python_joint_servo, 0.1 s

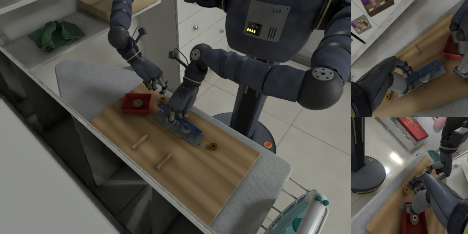R joints 94 82 -106 116 120 -62 -69, 382 -292 948, 0 0 -100, -2 100 0, 52, tips 15 13 125, 24 80 125, 6 80 126, -10 40 66, -22 39 59. L joints 86 -1 -98 99 48 -86 96, 460 -139 943, 0 0 -100, -99 15 0, 20, tips 14 -29 125, 24 -64 125, 7 -65 125, -10 -43 56, -22 -42 51. Torso joints 702. Base. Camera 859 129 1536, -52 -36 -78, -52 85 -5
right.servo_j([1.645, 1.430, -1.846, 2.018, 2.099, -1.087, -1.206])
right.gripper.move(0.052)
right.move_thumb(0.015, 0.013, 0.125)
right.move_index(0.024, 0.080, 0.125)
right.move_middle(0.006, 0.080, 0.126)
right.move_ring(-0.010, 0.040, 0.066)
right.move_little(-0.022, 0.039, 0.059)
left.servo_j([1.503, -0.022, -1.708, 1.733, 0.835, -1.498, 1.681])
left.gripper.move(0.020)
left.move_thumb(0.014, -0.029, 0.125)
left.move_index(0.024, -0.064, 0.125)
left.move_middle(0.007, -0.065, 0.125)
left.move_ring(-0.010, -0.043, 0.056)
left.move_little(-0.022, -0.042, 0.051)
torso.move(0.702)
base.move(0.000, 0.000, 0.000)

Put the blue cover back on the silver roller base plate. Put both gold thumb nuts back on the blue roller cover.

right.servo_j([1.645, 1.430, -1.846, 2.018, 2.098, -1.087, -1.205])
right.move_middle(0.006, 0.081, 0.125)
right.move_little(-0.022, 0.040, 0.059)
left.servo_j([1.487, -0.031, -1.701, 1.722, 0.823, -1.521, 1.695])
left.gripper.move(0.006)
left.move_thumb(0.014, -0.036, 0.123)
left.move_index(0.024, -0.061, 0.124)
left.move_middle(0.006, -0.061, 0.123)
